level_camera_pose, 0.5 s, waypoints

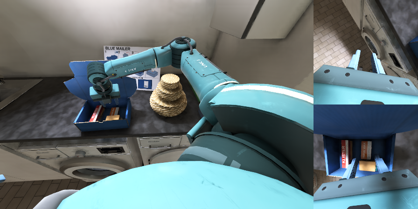R -237 368 390, -18 94 29, 94 7 33, 50. L -465 359 50, -32 90 29, 66 -1 75, 33. Base. Head -43 44. Camera 484, 0 69 72, 100 0 0
R441592348482594529594507533050 L384590262468590529566499575033 B500500500 E500500

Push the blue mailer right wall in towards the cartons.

R447590342468590530570501572035
